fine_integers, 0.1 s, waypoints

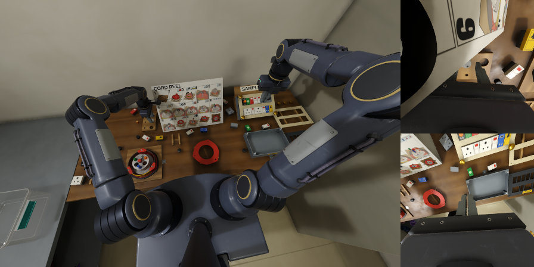R 439 -381 1117, 0 0 -100, -17 -98 0, 3. L 624 227 856, 0 0 -100, -99 15 0, 39. Base. Camera 39 -11 1587, 49 -8 -87, -16 -99 0
43924,-38085,111688,-31283,2729,14,341,62446,22725,85563,-20436,23845,36,3907,0,0,0

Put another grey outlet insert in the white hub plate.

43985,-38074,111659,-31282,2729,14,670,62631,22776,83664,-20467,23767,13,3907,-4,-5,0
